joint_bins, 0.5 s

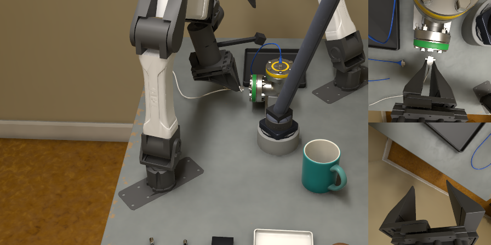R joints 1 30 68 86 89 -2, 400 -295 117, -8 2 -100, -5 100 2, 75. L joints 56 7 113 57 75 101, 167 -8 71, -18 -18 -97, -71 71 0, 14. Camera -819 781 1006, 65 -41 -64, -57 -82 -6

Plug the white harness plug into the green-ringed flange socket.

128 128 128 128 128 128 255 134 129 126 129 132 131 13
